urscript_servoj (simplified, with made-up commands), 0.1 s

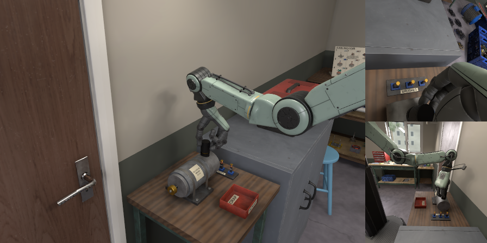R joints -11 42 57 -15 -109 121, 710 84 159, 13 31 -94, -38 -86 -33, 30, tips 19 31 148, 30 81 150, 8 80 149, -14 49 73. Torso joints 812. Camera -17 660 673, 77 -49 -41, -54 -84 1
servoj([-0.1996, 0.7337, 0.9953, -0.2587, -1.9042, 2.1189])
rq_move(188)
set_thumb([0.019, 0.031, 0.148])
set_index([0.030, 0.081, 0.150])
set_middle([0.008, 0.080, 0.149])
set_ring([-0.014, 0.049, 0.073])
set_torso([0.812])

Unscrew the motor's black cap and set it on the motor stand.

servoj([-0.1986, 0.6855, 1.0869, -0.2987, -1.8480, 1.7822])
rq_move(221)
set_thumb([0.022, 0.061, 0.139])
set_index([0.029, 0.065, 0.145])
set_middle([0.008, 0.067, 0.144])
set_ring([-0.014, 0.050, 0.070])
